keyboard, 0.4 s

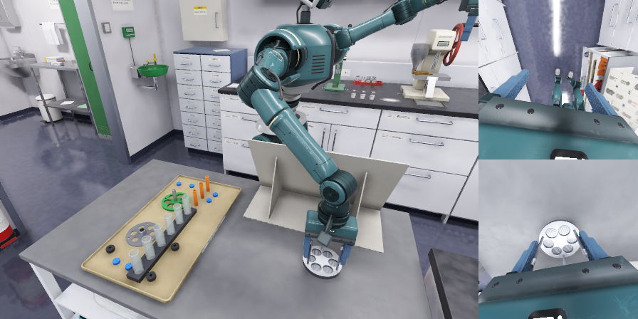R 207 539 461, 0 100 0, -96 0 26, 78. L 789 85 1011, 0 100 0, -62 0 -78, 110. Base. Camera 592, -1 49 87, 100 2 0

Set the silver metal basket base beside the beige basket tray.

R> r29 x10
